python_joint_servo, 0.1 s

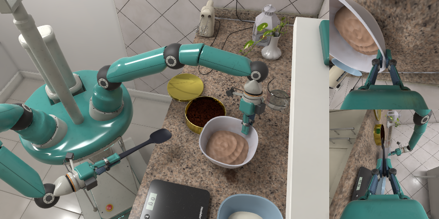R joints -8 37 109 68 66 -48, 439 70 154, -16 96 -21, -3 21 98, 7. L joints 37 42 41 5 80 -29, 545 547 100, 27 -23 -94, -17 95 -28, 6. Torso joints 547. Camera 960 66 989, -58 23 -78, 47 88 -9
right.servo_j([-0.134, 0.647, 1.896, 1.190, 1.153, -0.840])
right.gripper.move(0.007)
left.servo_j([0.653, 0.738, 0.720, 0.082, 1.402, -0.498])
left.gripper.move(0.006)
torso.move(0.547)

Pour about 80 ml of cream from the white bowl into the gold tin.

right.servo_j([-0.133, 0.646, 1.900, 1.193, 1.154, -0.843])
right.gripper.move(0.000)
left.servo_j([0.670, 0.715, 0.746, 0.095, 1.395, -0.499])
left.gripper.move(0.000)
